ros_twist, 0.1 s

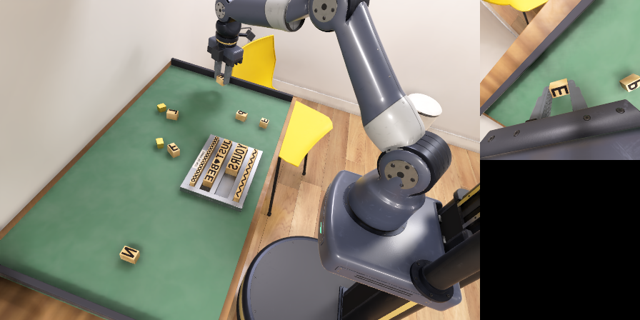R 586 -312 65, 0 0 -100, -90 43 0, 31. Base. Camera 351 536 627, 9 -68 -73, -94 -29 15

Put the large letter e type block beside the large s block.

twist: {linear: {x: -0.075, y: 0.183, z: 0.107}, angular: {x: -0.02, y: -0.04, z: 0.23}}
gripper: {position: 0.022}
cmd_vel: {linear: {x: 0.000, y: 0.000}, angular: {z: 0.00}}
